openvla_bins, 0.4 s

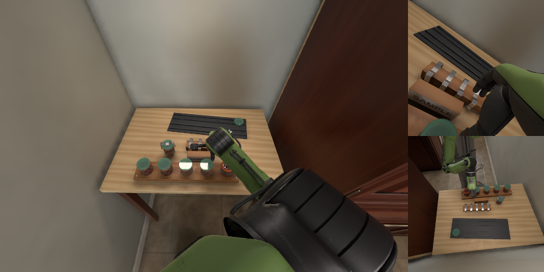R 41 62 680, 0 64 77, 9 -76 64, 70, tips 15 4 125, 24 90 126, 7 89 126, -10 40 66. Base. Camera 698, 0 -64 -77

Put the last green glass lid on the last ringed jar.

156 98 165 127 164 172 187 128 128 128 128 128 128 128 128 128 128 128 128 128 128 128
